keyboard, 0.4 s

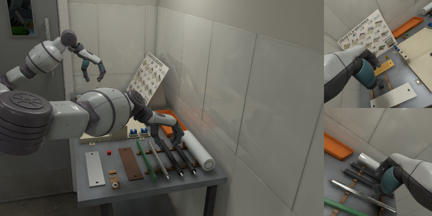R 53 591 1032, 20 98 6, 93 -21 29, 31, tips 21 32 153, 34 84 154, 9 83 154. L -363 506 1575, 0 100 0, -95 0 -30, 41, tips 21 -28 153, 33 -89 154, 9 -89 154. Base. Camera 1476, 2 39 92, 100 -5 0

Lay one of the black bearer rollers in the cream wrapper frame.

R> d6 f39 w5 L> x1
